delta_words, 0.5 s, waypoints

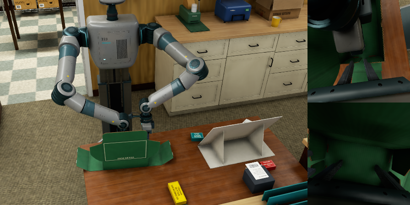R -143 1324 1338, 0 100 0, -99 0 -16, 128. L -14 1257 1344, 3 98 -21, -13 22 97, 39. Base. Camera 1339, 1 58 82, 100 -2 0

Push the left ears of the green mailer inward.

R left 2 up 3 tipaway 0 open 1 L down 11 away 5 close 4 B500500500
